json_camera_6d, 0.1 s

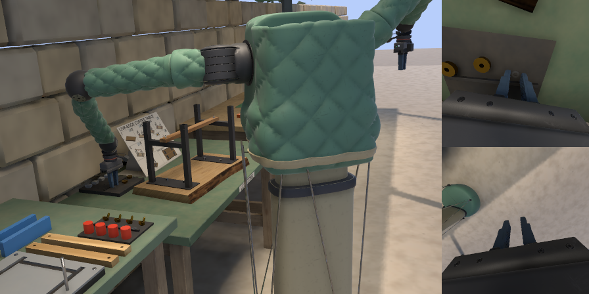R 878 -387 2185, 6 96 27, 68 -23 69, 22. L -522 180 2200, 7 96 27, -49 27 -83, 22. Base. Camera 1491, -6 -96 -27
{"right": {"position": [0.878, -0.387, 2.185], "rotation": [-0.730, -0.144, 0.668, 0.681, -0.235, 0.694], "gripper": 0.022}, "left": {"position": [-0.522, 0.180, 2.200], "rotation": [0.871, 0.076, -0.485, -0.487, 0.266, -0.832], "gripper": 0.022}, "base": [0.000, 0.000, 0.000]}

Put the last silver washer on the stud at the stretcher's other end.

{"right": {"position": [0.878, -0.386, 2.184], "rotation": [-0.730, -0.145, 0.668, 0.681, -0.235, 0.694], "gripper": 0.022}, "left": {"position": [-0.522, 0.187, 2.201], "rotation": [0.871, 0.077, -0.484, -0.486, 0.267, -0.832], "gripper": 0.022}, "base": [0.000, 0.000, 0.000]}
